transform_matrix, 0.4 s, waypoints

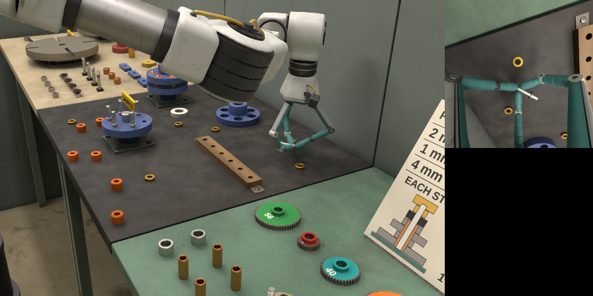R 641 -311 4, -2 3 -100, -45 89 3, 7, tips 0 -9 165, 9 5 166, -9 4 166. Base. Camera -199 -910 524, 64 63 -44, 70 -71 1
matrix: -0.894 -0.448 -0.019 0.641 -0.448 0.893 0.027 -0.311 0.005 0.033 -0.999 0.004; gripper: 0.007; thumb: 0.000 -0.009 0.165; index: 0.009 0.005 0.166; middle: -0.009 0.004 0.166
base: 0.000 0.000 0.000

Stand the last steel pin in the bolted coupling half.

matrix: -0.964 0.197 -0.179 0.593 0.154 0.961 0.230 -0.238 0.217 0.194 -0.957 0.035; gripper: 0.000; thumb: 0.000 -0.006 0.164; index: 0.004 0.003 0.163; middle: -0.003 0.002 0.163
